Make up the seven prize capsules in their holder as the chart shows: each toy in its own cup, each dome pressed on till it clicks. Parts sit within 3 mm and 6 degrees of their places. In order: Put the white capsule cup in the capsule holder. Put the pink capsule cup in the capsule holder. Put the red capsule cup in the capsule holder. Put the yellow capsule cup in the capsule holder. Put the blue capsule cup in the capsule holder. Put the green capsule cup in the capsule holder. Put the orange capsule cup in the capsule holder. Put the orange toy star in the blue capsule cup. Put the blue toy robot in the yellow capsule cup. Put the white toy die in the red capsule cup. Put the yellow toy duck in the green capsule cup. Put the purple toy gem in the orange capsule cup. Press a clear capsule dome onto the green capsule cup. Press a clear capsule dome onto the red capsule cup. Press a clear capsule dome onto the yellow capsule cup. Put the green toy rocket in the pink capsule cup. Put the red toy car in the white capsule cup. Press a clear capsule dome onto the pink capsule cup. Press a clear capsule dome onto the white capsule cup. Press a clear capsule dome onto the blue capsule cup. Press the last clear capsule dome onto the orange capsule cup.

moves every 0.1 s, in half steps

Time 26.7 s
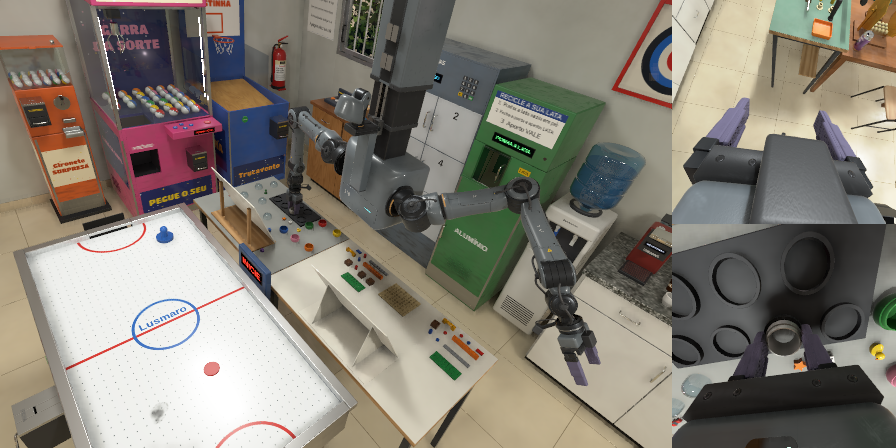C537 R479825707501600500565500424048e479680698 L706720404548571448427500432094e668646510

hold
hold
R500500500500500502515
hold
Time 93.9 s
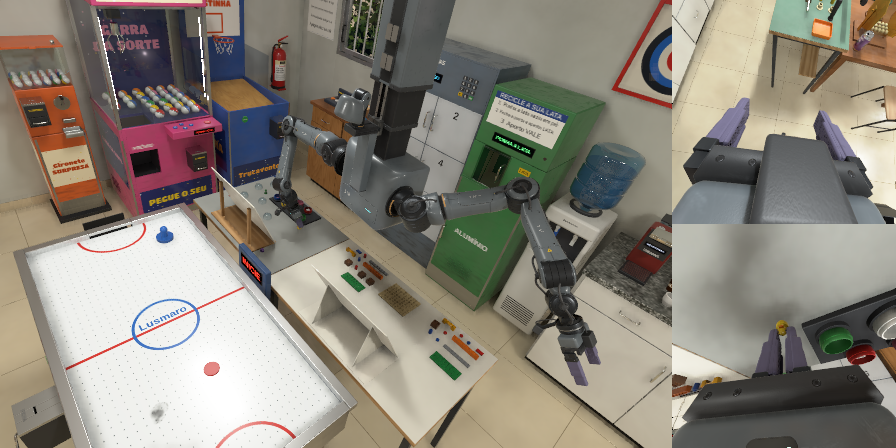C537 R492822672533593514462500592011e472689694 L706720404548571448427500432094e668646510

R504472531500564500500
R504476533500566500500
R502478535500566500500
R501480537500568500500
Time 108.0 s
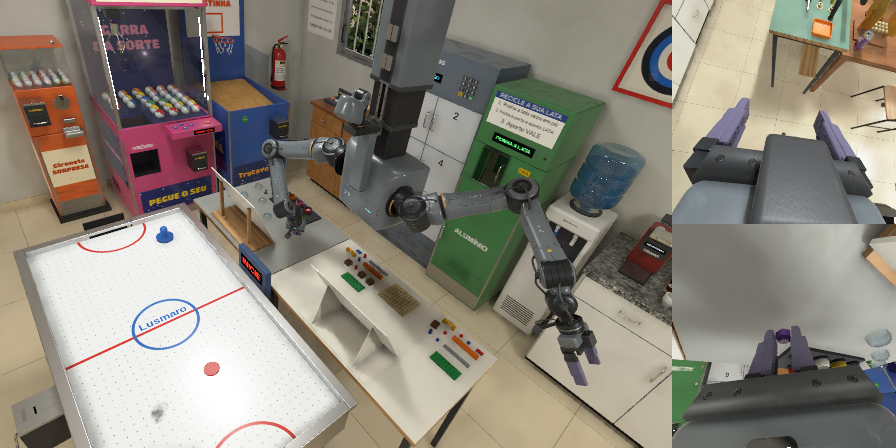C537 R489820651508588547402499518023e454711666 L706720404548571448427500432094e668646510

R499490606498564500500
R487492603498562500500
R481492602500560500500
R477492603500556500500
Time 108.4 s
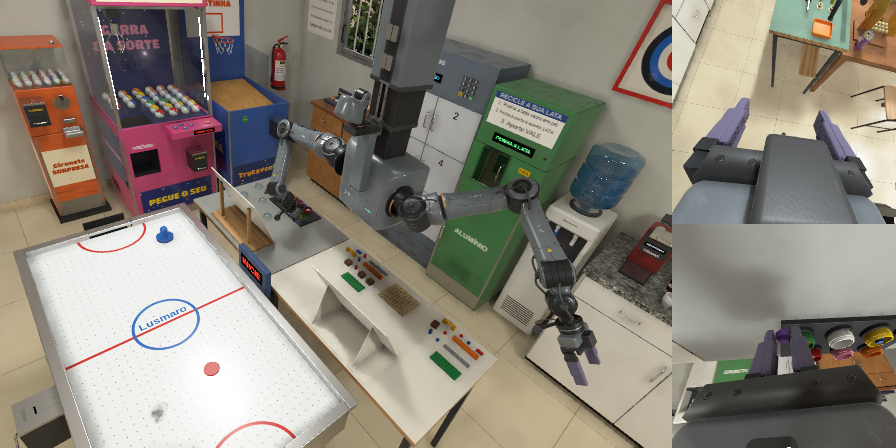C537 R486818677531588536424500565023e468695689 L706720404548571448427500432094e668646510

R475492603500542500500
R473492603500520500500
R473494603
R474494605
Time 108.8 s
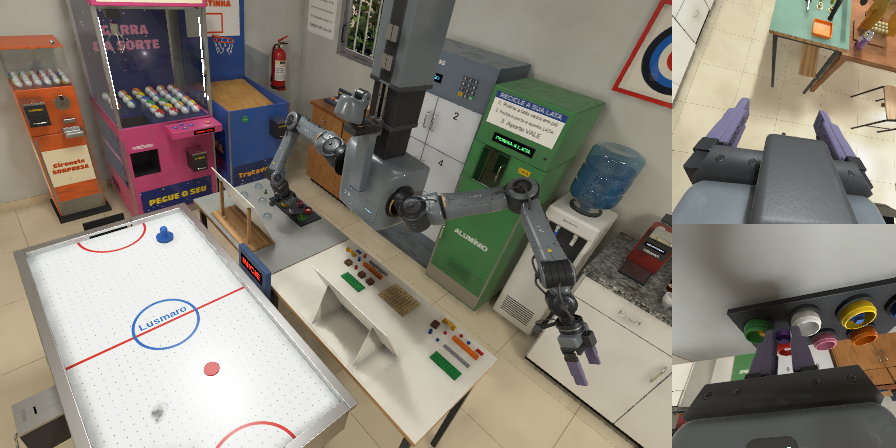C537 R480816700536588531434500575023e477687697 L706720404548571448427500432094e668646510

R476494607
R478494608500500502500
R480496606
R484498607e504506503 Le500500500
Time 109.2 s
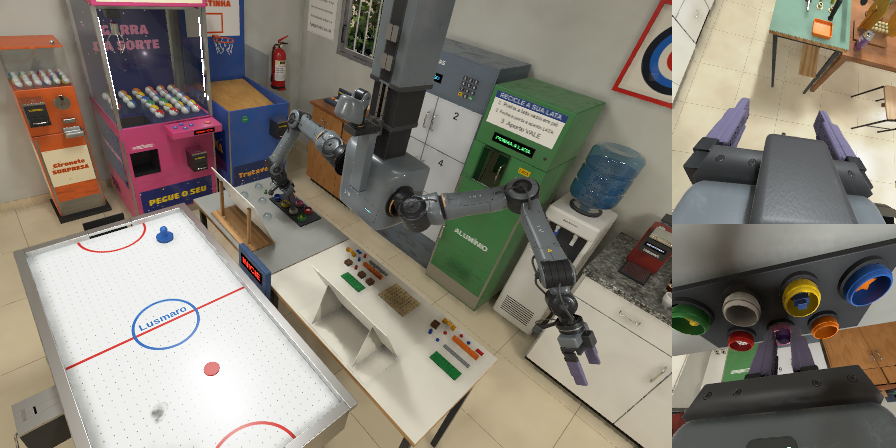C537 R476815721535588530434500575023e479685698 L706720404548571448427500432094e668646510

R485500603
R487506593
R493510570
R498510534
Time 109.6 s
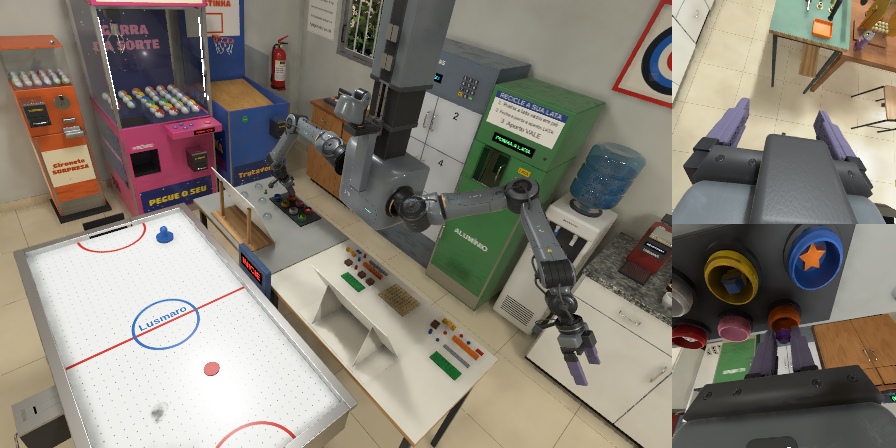C537 R473817742535588531434500575023e477689697 L706720404548571448427500432094e668646510

R500508508
hold
hold
hold
R500506500
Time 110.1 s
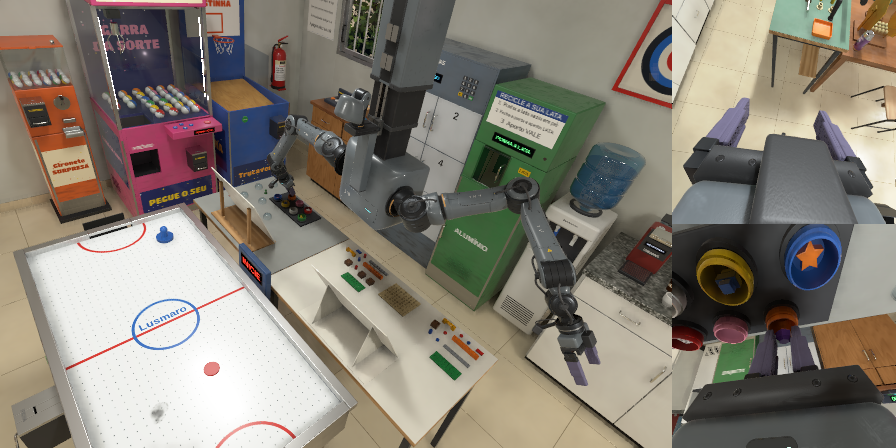C537 R473818742535589531434500575023e476690696 L706720404548571448427500432094e668646510

R500514498
hold
hold
R498500502
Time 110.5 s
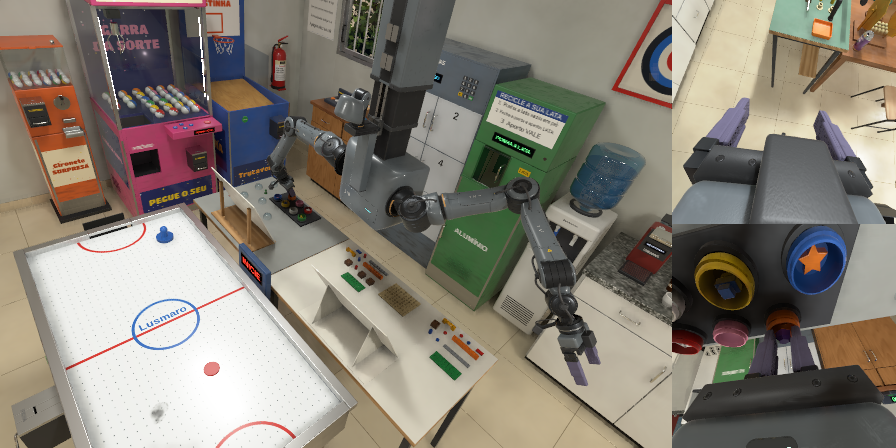C537 R474819742535588531434500575023e475691695 L706720404548571448427500432094e668646510

hold
R500502498500500500517
hold
R500500500
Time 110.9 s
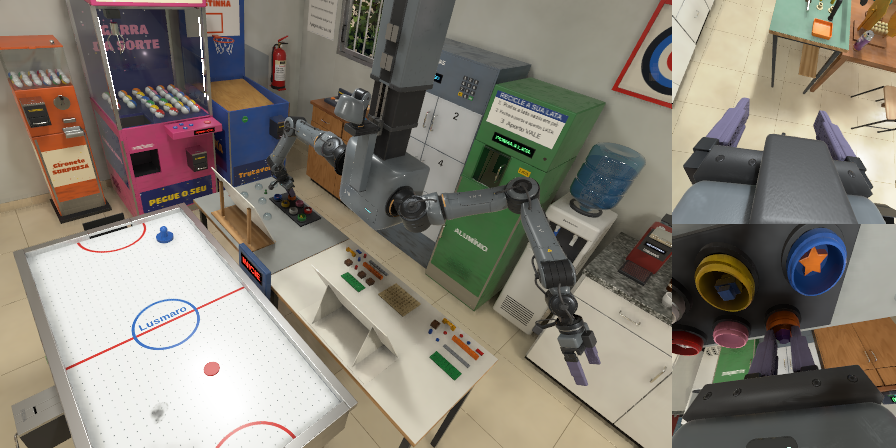C537 R473820742535588531434500575023e475691695 L706720404548571448427500432094e668646510

hold
hold
hold
R500498500
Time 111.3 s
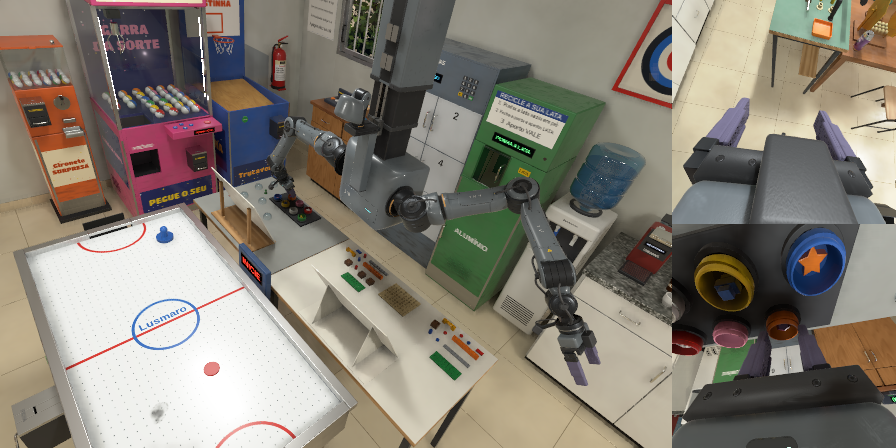C537 R473819742535588531434500575040e475691695 L706720404548571448427500432094e668646510

R500490500
R500482500
hold
hold
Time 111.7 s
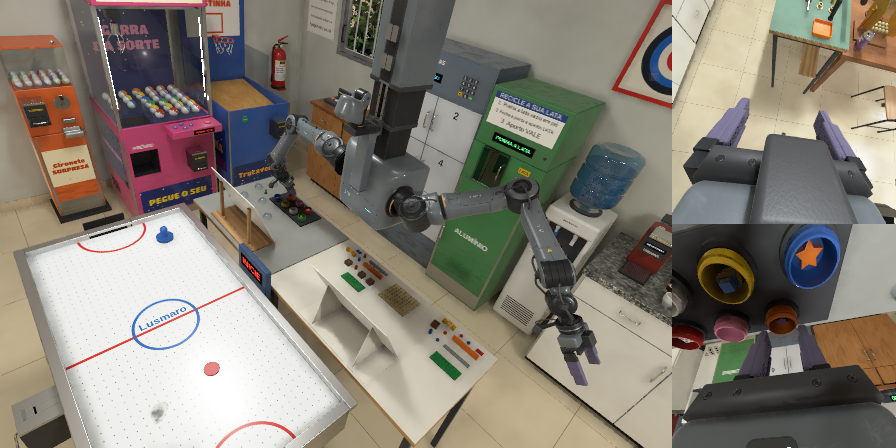C537 R473817742535589531434500575040e477689697 L706720404548571448427500432094e668646510

R500500498
hold
R498498498500500500528
R487492481497502504500
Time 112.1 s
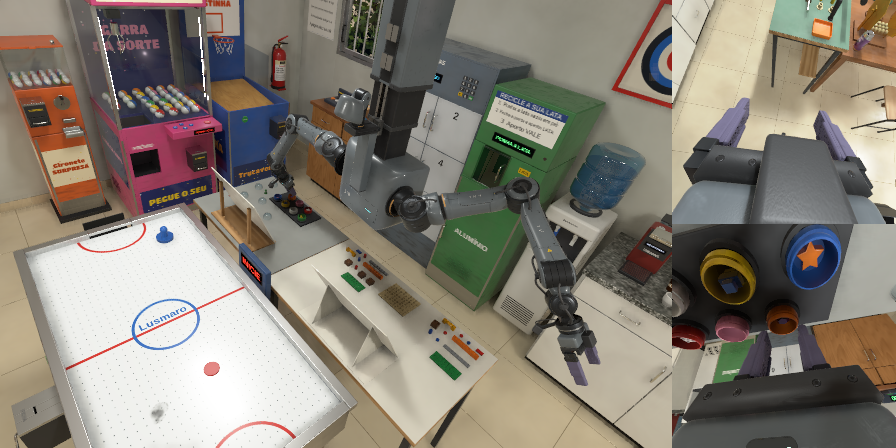C537 R473817741535589531434500575040e477689697 L706720404548571448427500432094e668646510

R475486461492504509500
R464486442489506514500
R455492426488508518500
R450498417486508518500
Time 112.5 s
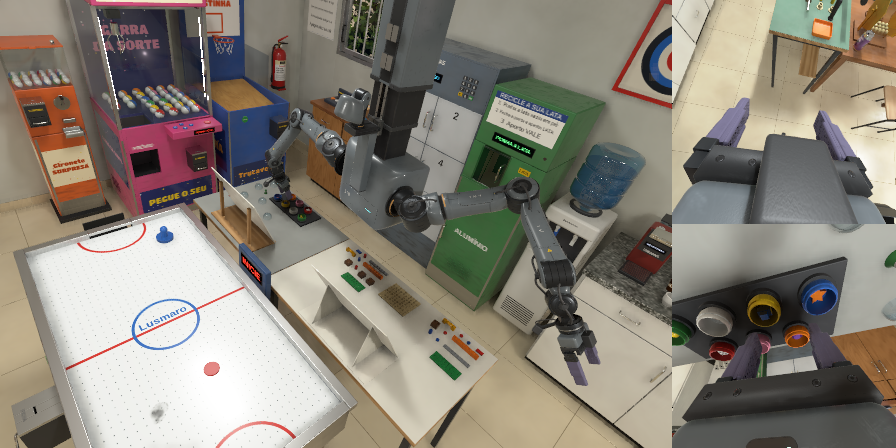C537 R464814727525594522438498579068e481683700 L706720404548571448427500432094e668646510

R449500415485508517500
R449502415486510520500
R449504415486510520500
R449508415484508519500
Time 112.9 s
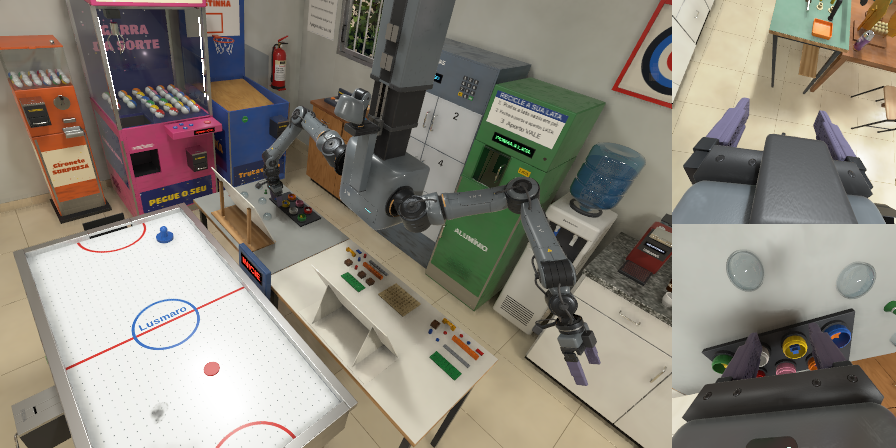C537 R453815708512599510444499583068e483682701 L706720404548571448427500432094e668646510

R450512417486508518500
R455518424486508518500
R461522436487506516500
R478518463
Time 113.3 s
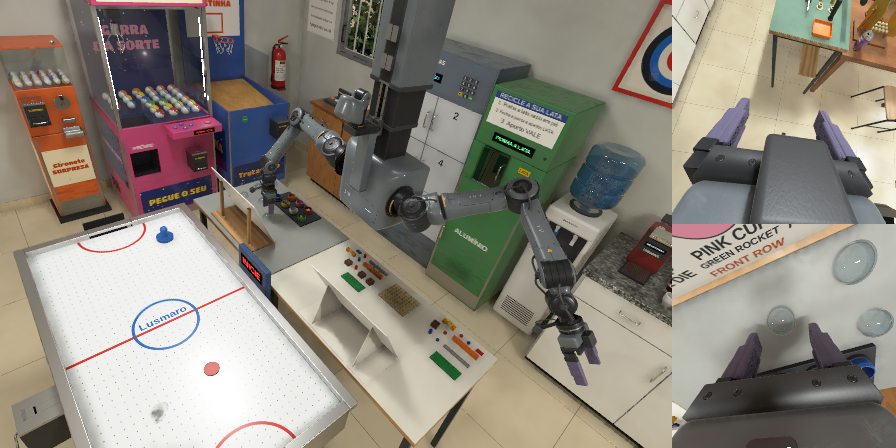C537 R445818694502600501448500585068e481683699 L706720404548571448427500432094e668646510

R492510488497500504500
R498504500500500502500
hold
hold
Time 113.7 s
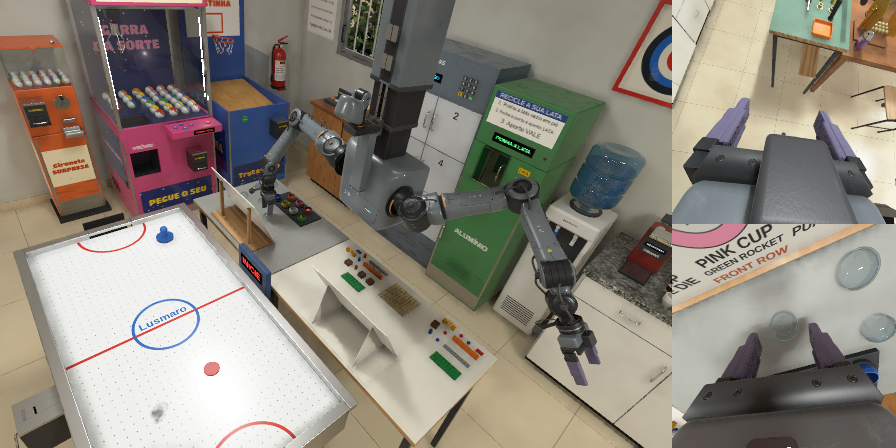C537 R443820693500600500448500586068e480684699 L706720404548571448427500432094e668646510

R500526500
R500548500
R498550498
R500538500
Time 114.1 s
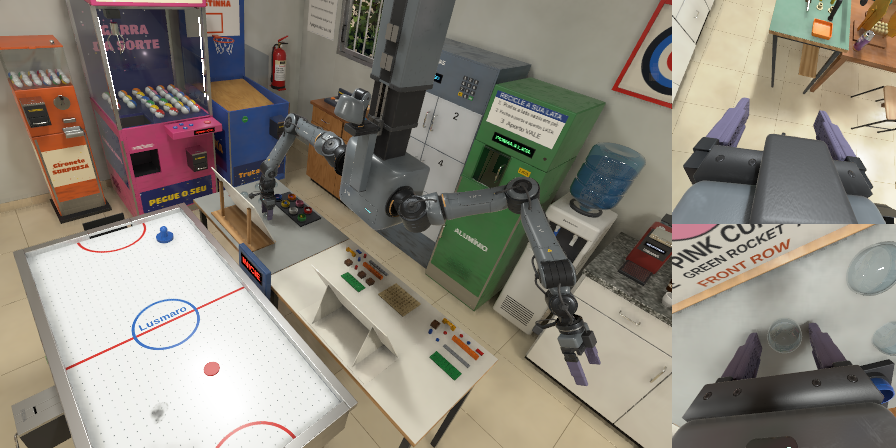C537 R443829692500600500448500586068e475689696 L706720404548571448427500432094e668646510

R500520502
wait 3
R500500500500500500471
hold
hold
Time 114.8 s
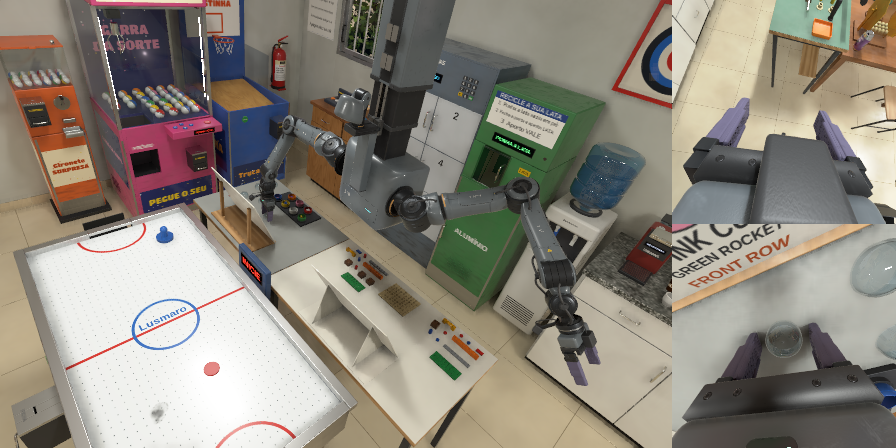C537 R443830693500600500448500586068e474691694 L706720404548571448427500432094e668646510

hold
hold
hold
hold
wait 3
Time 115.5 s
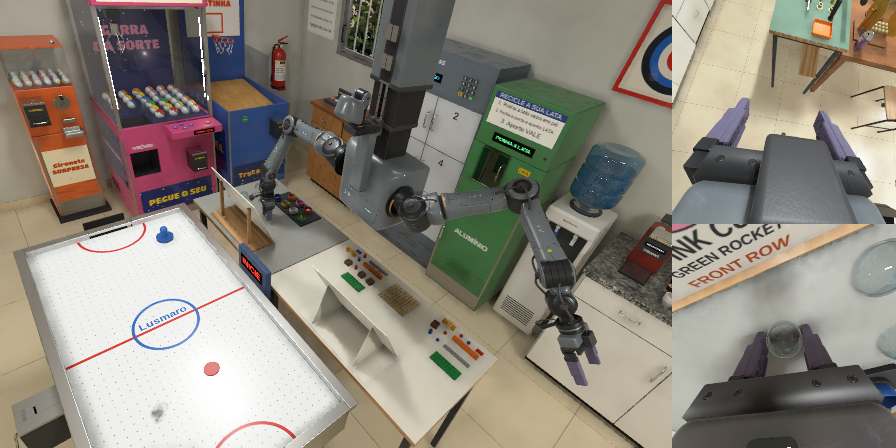C537 R443830693500600500448500586048e474691694 L706720404548571448427500432094e668646510

R516478499
R537458499
R567456502
R592464499
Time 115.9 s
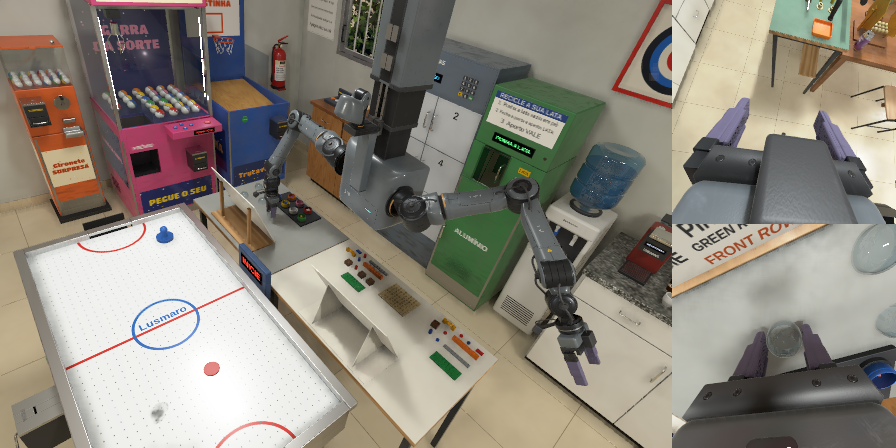C537 R451823693500600500448500586048e480684699 L706720404548571448427500432094e668646510

R606470498e560456529
R608474500e553460522
R608480498e542464514
R608484500e539466511
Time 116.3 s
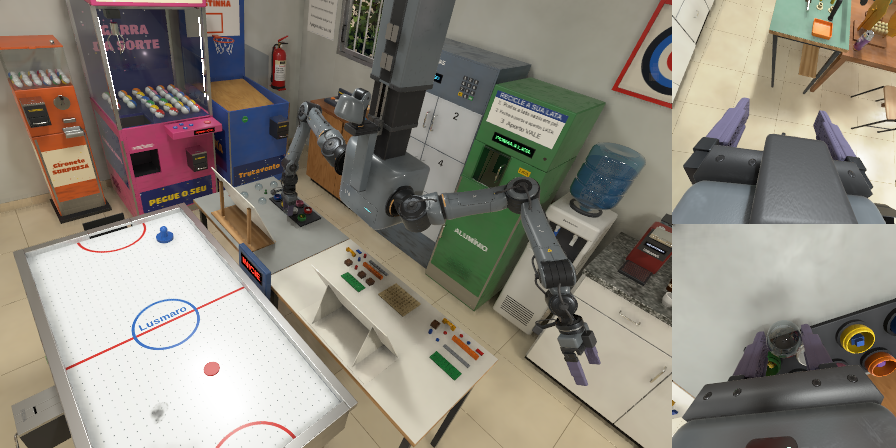C537 R472818693500600500448500585048e492675704 L706720404548571448427500432094e668646510

R600494498e514480503
R584506499e481492492
R547510499e468504488
R516508499e477506492
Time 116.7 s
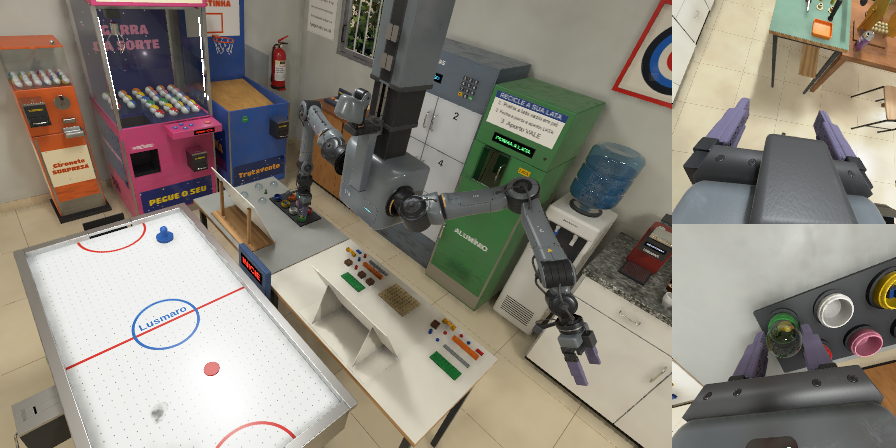C537 R492817692500600500448500586048e490672703 L706720404548571448427500432094e668646510

hold
R500502502
hold
hold
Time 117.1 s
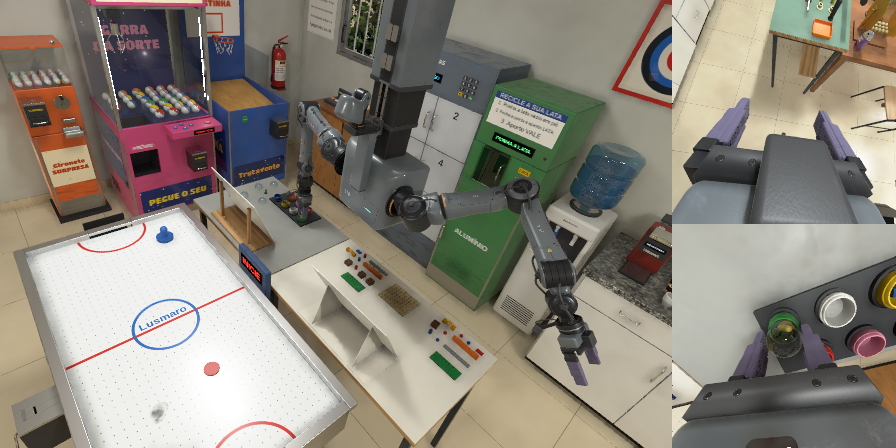C537 R493818692500600500448500586048e489673703 L706720404548571448427500432094e668646510

R498508500
R498516500e479518492
R500520500e472522489
R500520500
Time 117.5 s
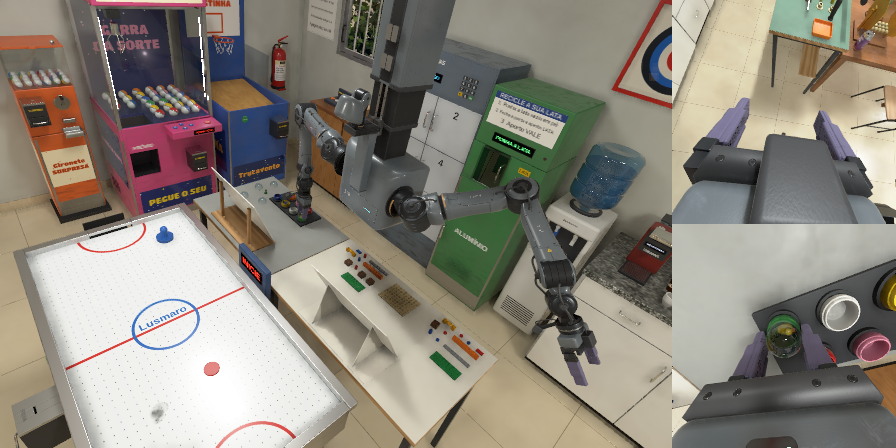C537 R492821692500600500448500586048e486676701 L706720404548571448427500432094e668646510

R500514500
R502506500
hold
hold
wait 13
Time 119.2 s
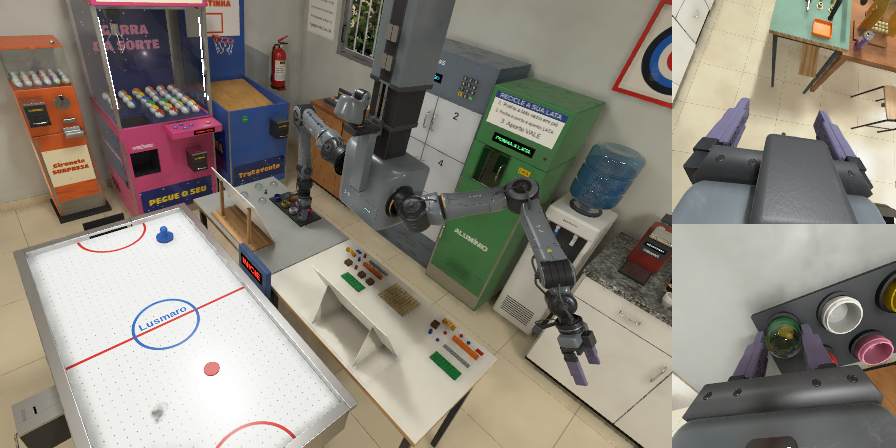C537 R492822692500600500448500586048e485677701 L706720404548571448427500432094e668646510

R502496500
R502488500
R502488500e498488498
R500492502e494490497
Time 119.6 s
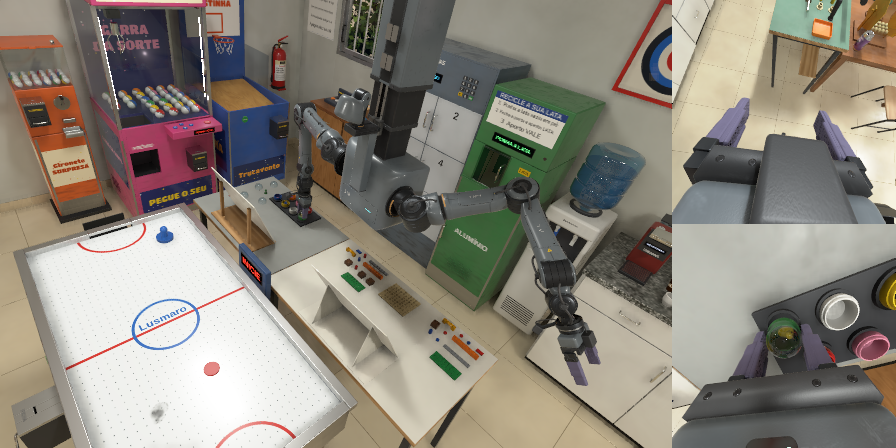C537 R493820692500600500448500586048e485675701 L706720404548571448427500432094e668646510

Re494498497
hold
hold
hold
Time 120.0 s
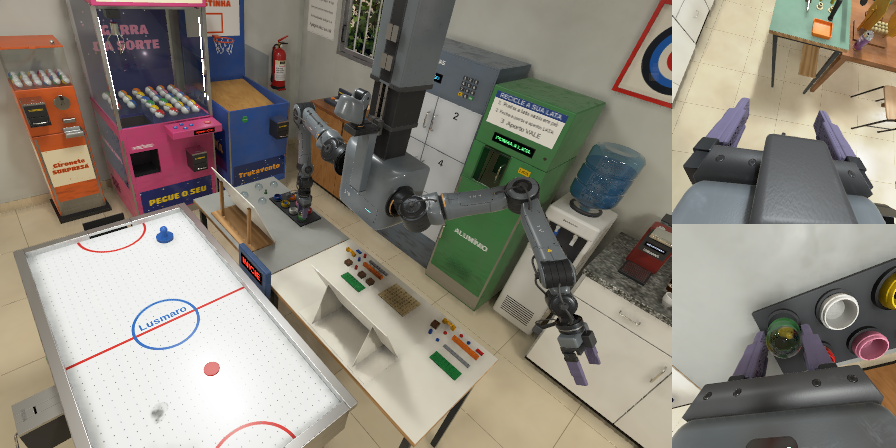C537 R492820692500600500448500586048e484675701 L706720404548571448427500432094e668646510

R500506498500486500500
R500514498500472500500
R500510498500480500500
hold
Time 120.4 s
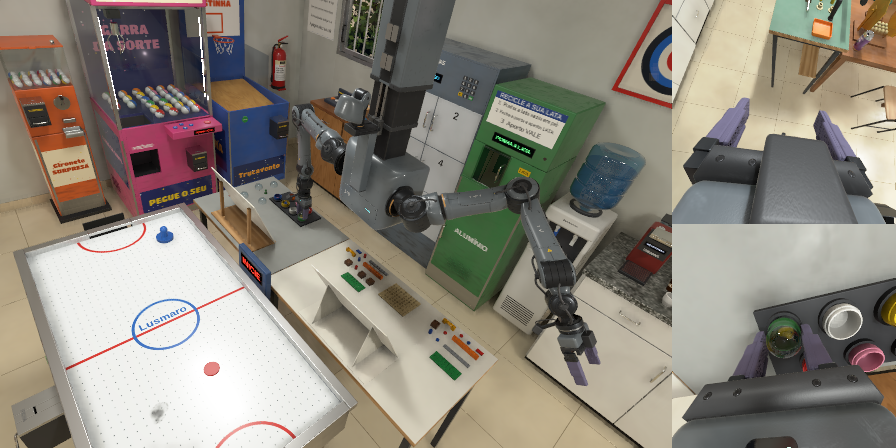C537 R492822692500600500438500578048e483677700 L706720404548571448427500432094e668646510

hold
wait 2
R502502500500500500519
hold
hold
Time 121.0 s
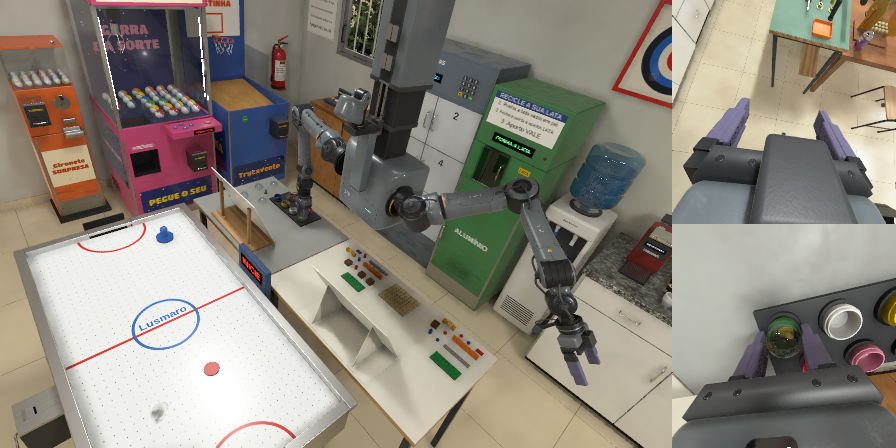C537 R492822692500600500437500578055e483677700 L706720404548571448427500432094e668646510

R502500500
hold
hold
R500484500
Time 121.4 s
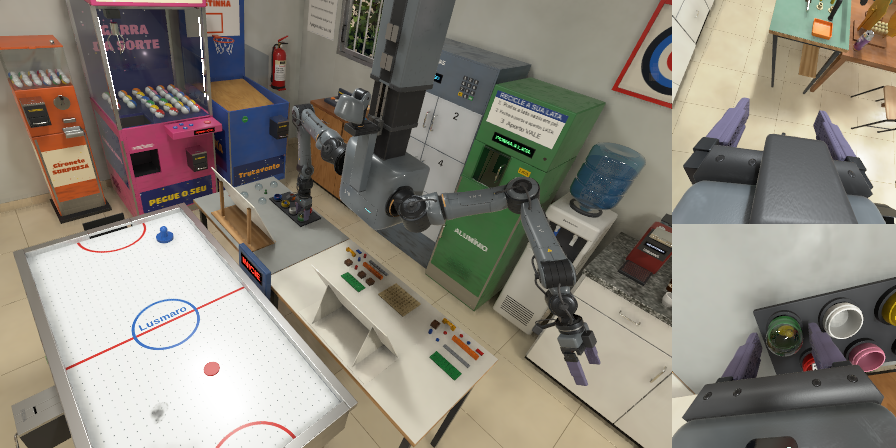C537 R493822692500600500437500578067e483677700 L706720404548571448427500432094e668646510

R500456500
R487438504500502500500
R464436509500504500500e544434506
R435454512498508502500e534456504
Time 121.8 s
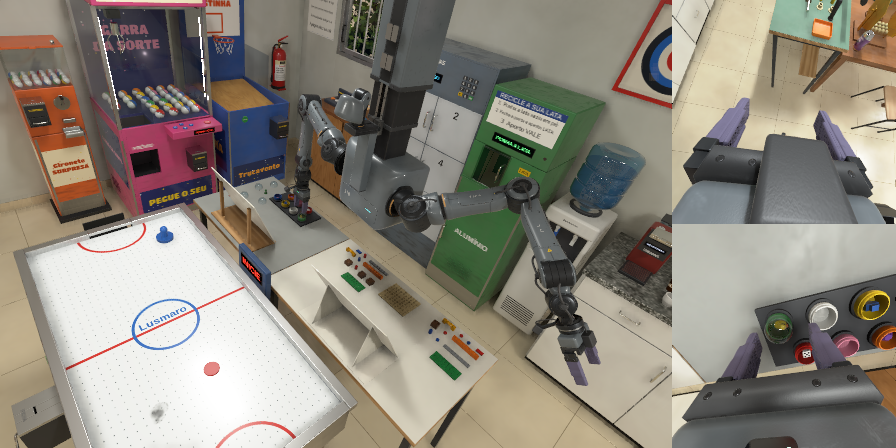C537 R487809693499600500439500579067e490665701 L706720404548571448427500432094e668646510

R409482520497512504500
R394502523497514504500
R390508520497514504500
R392512520499514504500
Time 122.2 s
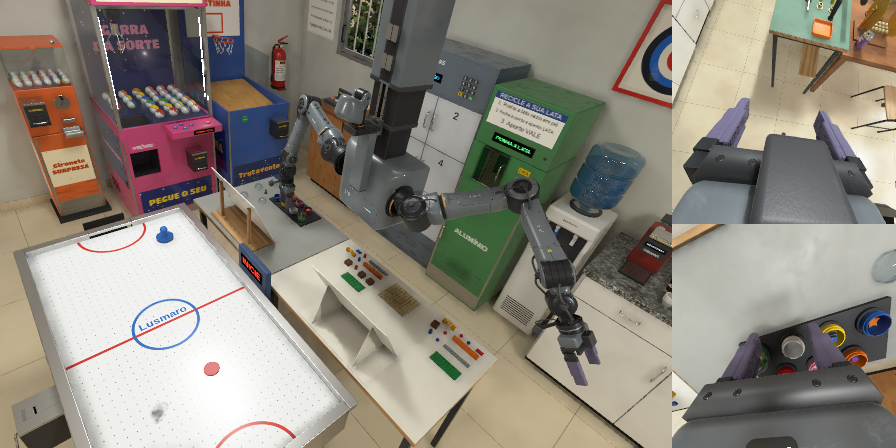C537 R464809698496600498448500585067e489665701 L706720404548571448427500432094e668646510

R392514522499514504500
R392514522497514504500
R392514522497514504500
R392516522499514504500
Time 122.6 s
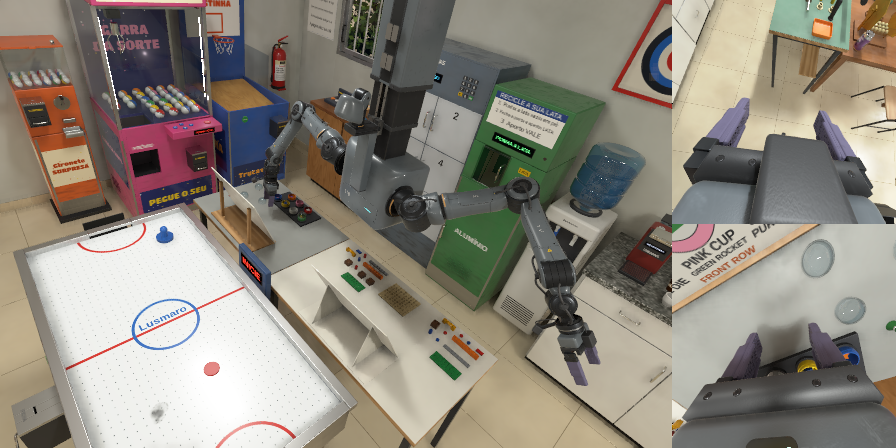C537 R440812703494600497457500590067e483675700 L706720404548571448427500432094e668646510

R392520522499514504500
R398524522499514506500
R409530520499512506500
R432528514499510504500
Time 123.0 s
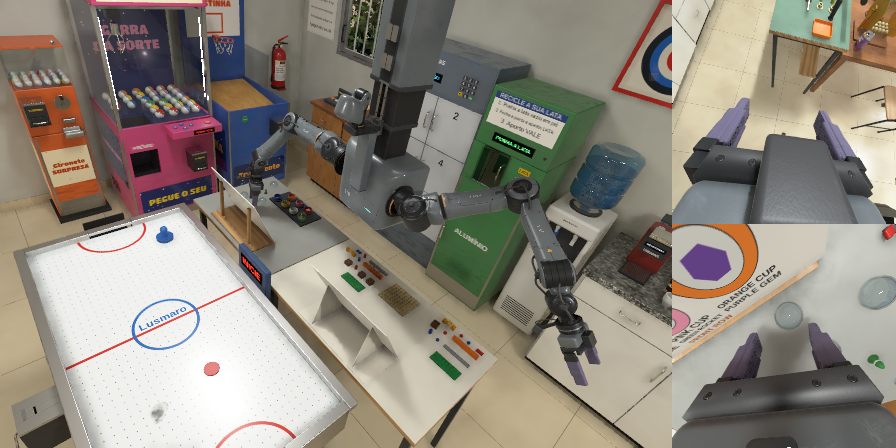C537 R419818707490599496467501594067e474688695 L706720404548571448427500432094e668646510

R469518504
hold
R504502503
hold
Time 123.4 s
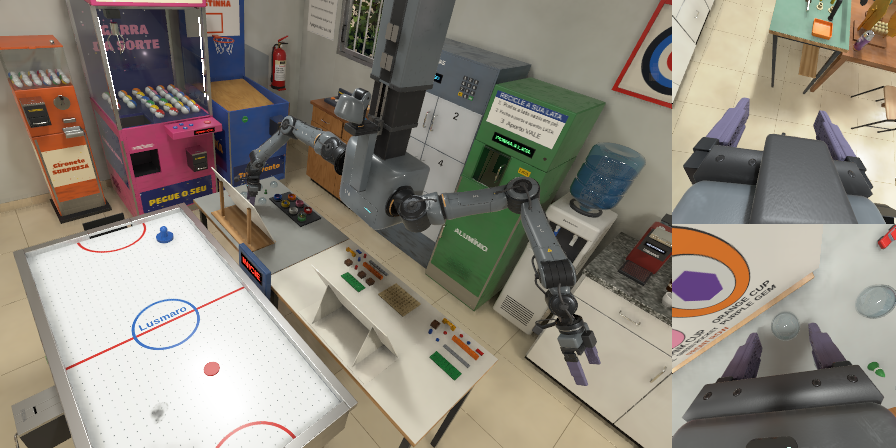C537 R417819708490599496468500595067e472692693 L706720404548571448427500432094e668646510

hold
R500500500
R500510500
R498526502
R498538502
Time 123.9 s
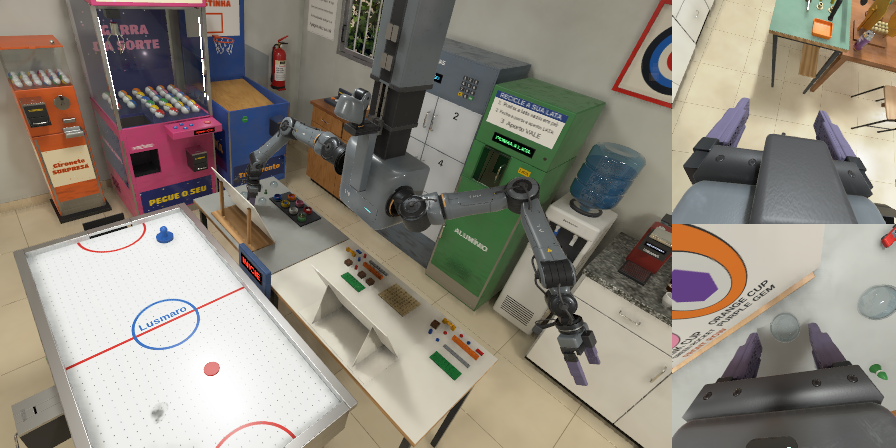C537 R417821708490599496468500595067e471694692 L706720404548571448427500432094e668646510

R500538500
R500532500
R500526500
R500518500
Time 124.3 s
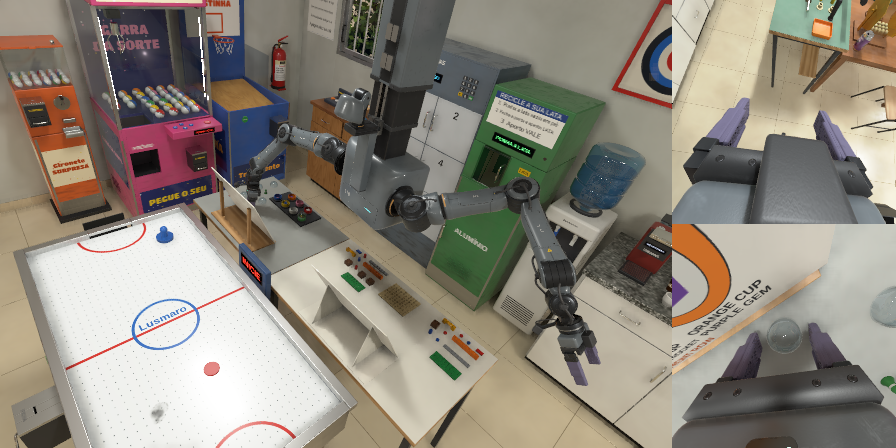C537 R417829708490599496468500595067e469701689 L706720404548571448427500432094e668646510

hold
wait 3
R500500500500500500471
hold
hold
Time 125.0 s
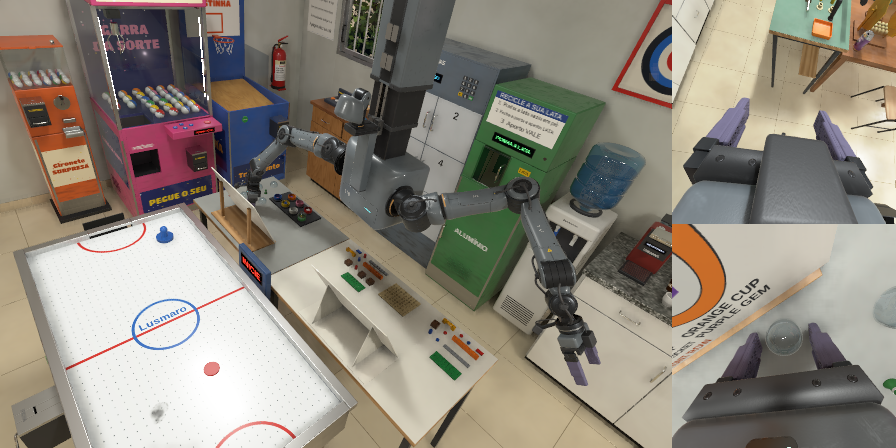C537 R417830708490599496468500595067e469701688 L706720404548571448427500432094e668646510

hold
hold
hold
hold
hold
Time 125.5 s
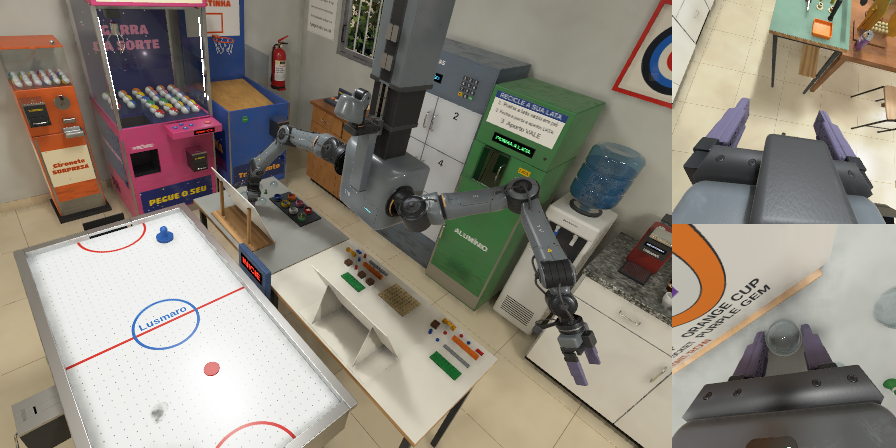C537 R417830708490599496468500595048e469701688 L706720404548571448427500432094e668646510

R516482501
R538464501
R566462506
R591472505
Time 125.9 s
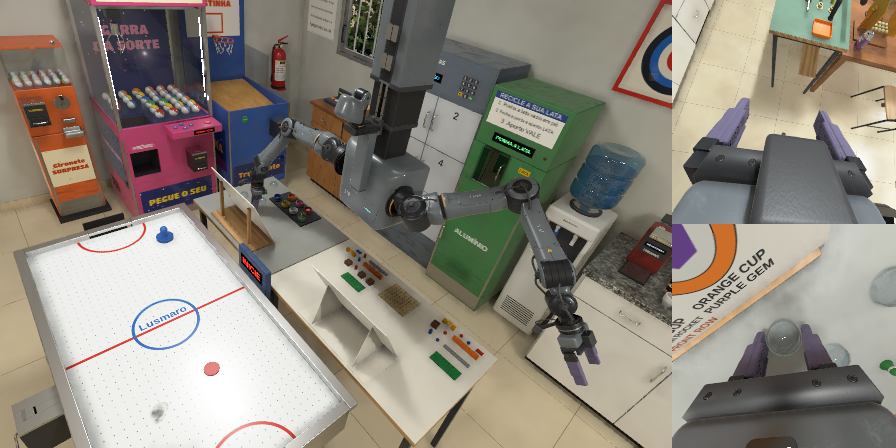C537 R425824709490599497468500595048e473692694 L706720404548571448427500432094e668646510

R605480503
R607482504e532448522
R605484505e531456518
R605486505e526462513
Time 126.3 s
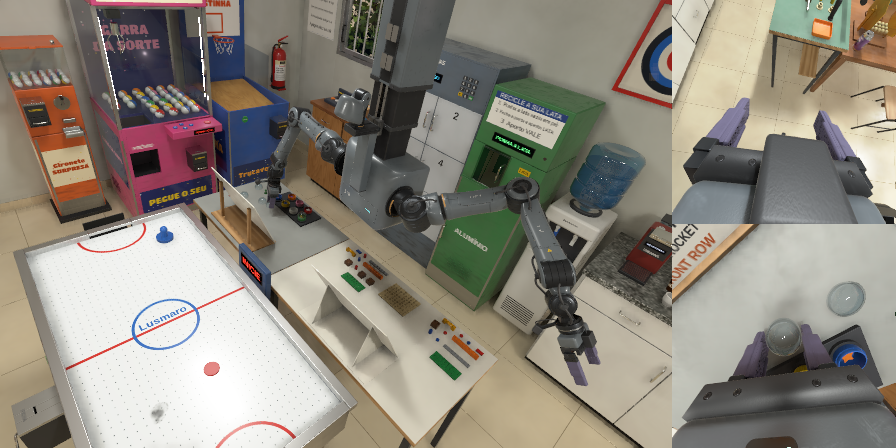C537 R448820710490599497468500595048e480680698 L706720404548571448427500432094e668646510

R607486506
R607488506
R607488506
R607490506
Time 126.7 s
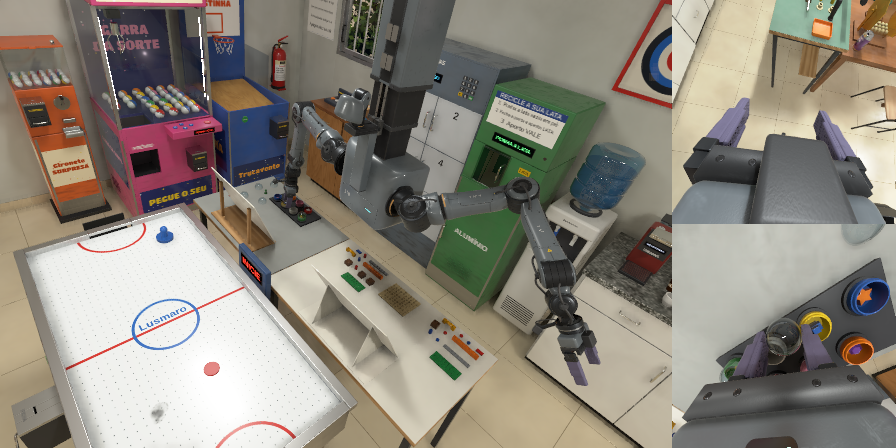C537 R469817711490599497468500595048e483673700 L706720404548571448427500432094e668646510

R607492504
R605496503
R597504504e477530492
R581510503e470546488
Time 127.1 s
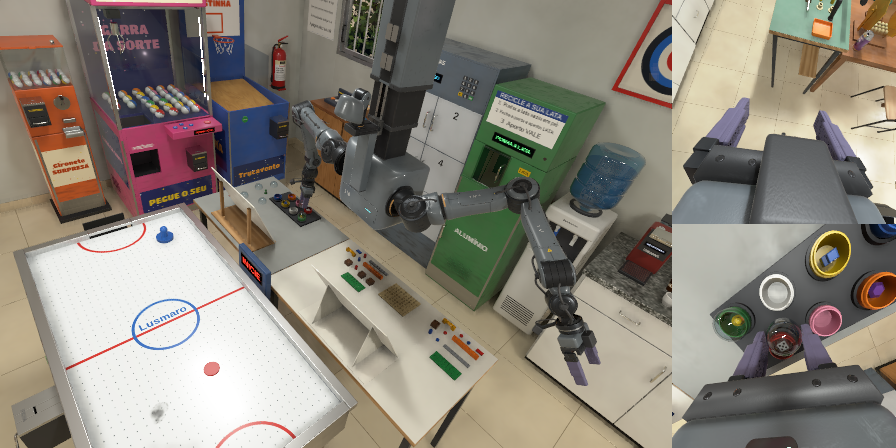C537 R492816712490599497468500595048e482676699 L706720404548571448427500432094e668646510

R548510503
R516508503
R500506500
hold
